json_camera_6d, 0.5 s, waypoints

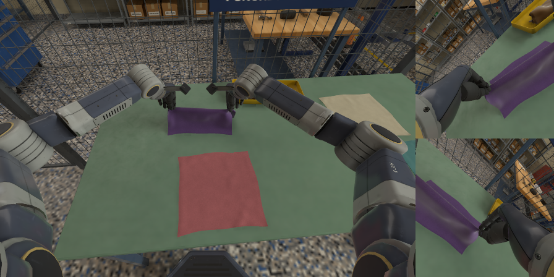R 88 -124 723, 0 57 82, -11 -82 57, 0, tips 15 37 125, 20 50 126, 3 48 125, -13 47 122, -28 49 109. L -141 -123 722, 0 57 82, -10 82 -57, 0, tips 13 -47 124, 22 -49 125, 0 -53 128, -12 -47 122, -27 -49 110. Base. Head 0 52. Camera 1452, 0 -61 -79
{"right": {"position": [0.088, -0.124, 0.723], "rotation": [-0.994, 0.089, -0.062, -0.108, -0.815, 0.569], "gripper": 0.000, "thumb": [0.015, 0.037, 0.125], "index": [0.020, 0.050, 0.126], "middle": [0.003, 0.048, 0.125], "ring": [-0.013, 0.047, 0.122], "little": [-0.028, 0.049, 0.109]}, "left": {"position": [-0.141, -0.123, 0.722], "rotation": [0.995, 0.082, -0.059, -0.101, 0.816, -0.568], "gripper": 0.000, "thumb": [0.013, -0.047, 0.124], "index": [0.022, -0.049, 0.125], "middle": [0.000, -0.053, 0.128], "ring": [-0.012, -0.047, 0.122], "little": [-0.027, -0.049, 0.110]}, "base": [0.000, 0.000, 0.000], "head": [-0.001, 0.909]}

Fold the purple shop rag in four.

{"right": {"position": [0.118, -0.135, 0.667], "rotation": [-0.994, 0.092, -0.057, -0.108, -0.846, 0.522], "gripper": 0.000, "thumb": [0.019, 0.069, 0.109], "index": [0.019, 0.031, 0.116], "middle": [0.005, 0.041, 0.120], "ring": [-0.012, 0.047, 0.121], "little": [-0.028, 0.049, 0.109]}, "left": {"position": [-0.110, -0.134, 0.666], "rotation": [0.995, 0.085, -0.056, -0.102, 0.849, -0.519], "gripper": 0.000, "thumb": [0.019, -0.077, 0.109], "index": [0.019, -0.030, 0.116], "middle": [0.005, -0.040, 0.121], "ring": [-0.012, -0.047, 0.122], "little": [-0.027, -0.049, 0.110]}, "base": [0.000, 0.000, 0.000], "head": [-0.001, 0.910]}
